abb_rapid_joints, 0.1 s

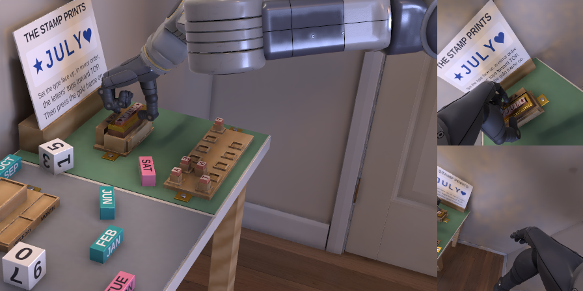R joints 34 105 -55 106 78 -108 68, 442 -100 1151, 0 0 -100, 100 0 0, 96, tips 15 -12 123, 21 106 124, 4 106 125, -13 107 122, -28 104 102. L joints 53 86 -108 93 48 -56 74, 563 272 849, 0 0 -100, -97 -26 0, 20, tips 17 -22 107, 17 -71 108, 6 -44 70, -10 -41 61, -22 -40 56. Torso joints 541. Camera -199 1134 1451, 48 -73 -49, -81 -59 9
T_ROB_R: MoveAbsJ [33.7,105.0,-54.8,106.2,77.8,-108.2,68.2], vmax, fine, tool0;
T_ROB_R: g_MoveTo 96.0;
T_ROB_R: Set_thumb [14.9,-12.0,123.1];
T_ROB_R: Set_index [21.1,105.6,124.2];
T_ROB_R: Set_middle [3.9,106.3,125.3];
T_ROB_R: Set_ring [-12.5,106.7,121.6];
T_ROB_R: Set_little [-28.1,104.4,102.2];
T_ROB_L: MoveAbsJ [52.8,86.3,-108.3,93.1,47.6,-55.9,73.8], vmax, fine, tool0;
T_ROB_L: g_MoveTo 20.3;
T_ROB_L: Set_thumb [17.1,-22.3,106.6];
T_ROB_L: Set_index [17.2,-71.2,108.3];
T_ROB_L: Set_middle [6.4,-43.9,70.0];
T_ROB_L: Set_ring [-9.8,-40.5,61.3];
T_ROB_L: Set_little [-21.9,-40.0,55.8];
Set_torso [541.0];

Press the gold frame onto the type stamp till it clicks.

T_ROB_R: MoveAbsJ [33.7,105.0,-54.8,106.3,77.8,-108.2,68.3], vmax, fine, tool0;
T_ROB_L: MoveAbsJ [54.5,89.5,-106.0,95.9,51.0,-57.7,72.4], vmax, fine, tool0;
T_ROB_L: g_MoveTo 19.8;
T_ROB_L: Set_thumb [17.1,-22.7,106.1];
T_ROB_L: Set_index [17.2,-71.0,107.9];
T_ROB_L: Set_middle [6.4,-43.7,73.8];
T_ROB_L: Set_ring [-9.8,-40.5,63.0];
T_ROB_L: Set_little [-21.7,-39.8,56.8];
